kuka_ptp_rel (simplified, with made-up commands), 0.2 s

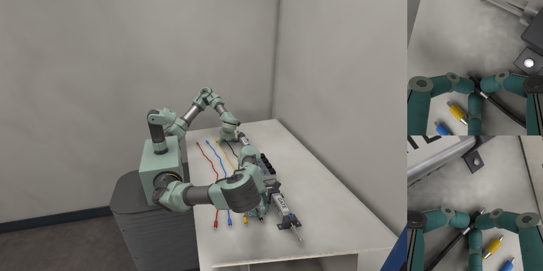R joints 128 39 -118 124 -133 142 -12, 393 -324 11, 0 -62 -79, -87 -39 31, 11, tips 0 -16 132, 8 5 132, -12 7 133. L joints 127 34 -117 123 -127 139 -6, 391 289 10, 0 62 -79, 86 -40 -31, 12, tips 0 16 132, 10 -5 132, -12 -8 133. Torso joints 91. Base. Camera 166 -866 718, 7 87 -49, 99 -13 -9

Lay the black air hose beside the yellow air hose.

R: PTP_REL {A1 -0.02, A2 -0.02, A3 -0.03, A4 -0.07, A5 0.01, A6 -0.04, A7 -0.03}
R: GRIP(16.5)
R: SET_thumb({thumb_x 0.0, thumb_y -3.5, thumb_z 0.5})
R: SET_index({index_x 3.3, index_y 2.1, index_z -0.3})
R: SET_middle({middle_x -2.3, middle_y 2.2, middle_z 0.5})
L: PTP_REL {A1 -0.02, A2 -0.02, A3 -0.03, A4 -0.07, A5 0.00, A6 -0.04, A7 -0.03}
L: GRIP(16.8)
L: SET_thumb({thumb_x 0.0, thumb_y 2.5, thumb_z 0.1})
L: SET_index({index_x 3.2, index_y -2.2, index_z -0.3})
L: SET_middle({middle_x -2.4, middle_y -2.1, middle_z 0.3})
